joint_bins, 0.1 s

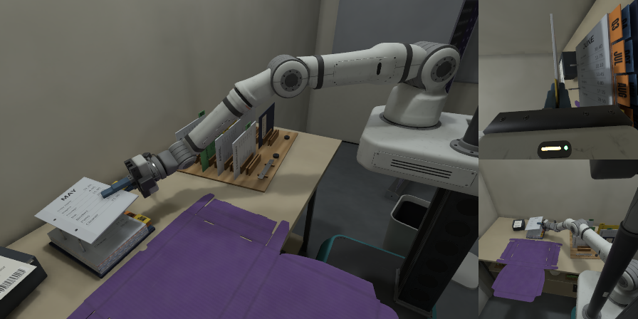R joints -38 86 45 129 42 -58, 695 640 131, 34 93 -16, 1 -17 -98, 3. Torso joints 596. Base. Camera 125 904 535, 45 -73 -51, -86 -51 -3

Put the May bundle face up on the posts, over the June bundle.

127 132 125 133 128 125 1 128 128 128 128
